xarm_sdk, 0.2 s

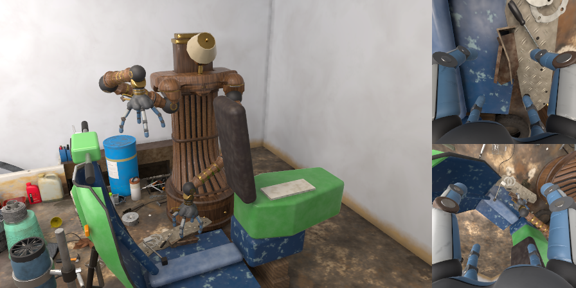R 559 -520 819, 0 0 -100, 1 100 0, 195, tips 0 -110 179, 109 0 179, 0 109 179, -109 0 179. L 557 -299 108, 0 -8 -100, -64 -76 6, 152, tips 0 86 179, 86 0 179, 0 -86 179, -85 0 179. Camera 2182 -770 1390, -85 35 -39, 38 92 0
right.set_servo_cartesian([559.1, -519.5, 818.6, 179.8, -0.3, 179.5])
right.set_gripper_position(850)
right.move_thumb(0.0, -109.6, 178.9)
right.move_index(109.4, 0.0, 179.0)
right.move_middle(0.0, 109.4, 179.0)
right.move_ring(-109.4, 0.0, 179.0)
left.set_servo_cartesian([556.5, -299.3, 107.7, 176.4, -3.1, -39.9])
left.set_gripper_position(660)
left.move_thumb(0.0, 85.6, 178.7)
left.move_index(85.9, 0.2, 178.6)
left.move_middle(0.1, -85.7, 178.8)
left.move_ring(-85.2, 0.2, 178.7)

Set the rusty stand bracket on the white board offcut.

right.set_servo_cartesian([559.1, -519.5, 818.7, 179.9, -0.2, 179.5])
left.set_servo_cartesian([557.3, -300.3, 93.1, 176.4, -3.1, -39.9])
left.set_gripper_position(610)
left.move_thumb(0.0, 77.1, 178.7)
left.move_index(77.3, 0.2, 178.6)
left.move_middle(0.2, -77.7, 178.8)
left.move_ring(-76.7, 0.2, 178.7)
